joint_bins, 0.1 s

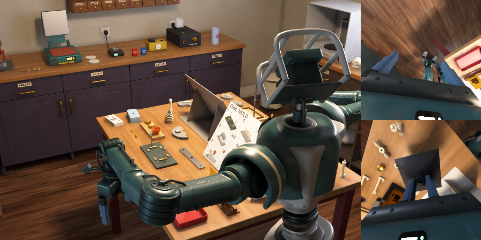R joints 80 117 -91 122 -92 80 -21, 222 -509 172, -1 -1 -100, -45 89 -1, 26. L joints -19 105 20 109 103 -86 38, 379 426 266, 0 0 -100, 26 -97 0, 110. Torso joints 502. Base. Camera -427 1039 1053, 60 -67 -44, -75 -66 -1

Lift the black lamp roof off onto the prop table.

123 127 116 129 120 115 135 41 129 128 128 128 129 127 128 255 126 128 128 128
